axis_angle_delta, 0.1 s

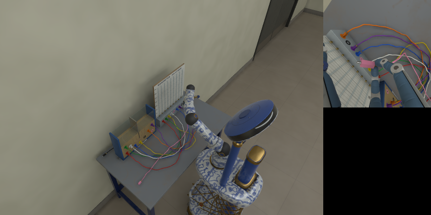R 558 -220 238, 13 -10 -99, -42 89 -14, 72, tips 0 -113 126, 8 -2 146, -11 0 147. Base. Camera -264 1007 1768, 47 -50 -72, -75 -66 -3

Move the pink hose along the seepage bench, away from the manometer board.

position: -1.9 -4.8 -4.7; rotation: -0.26 -0.18 -0.95 5.8; gripper: 5.8; index: -1.2 -0.3 -0.6; middle: 1.1 0.0 -0.4
base: 0.0 0.0 0.0
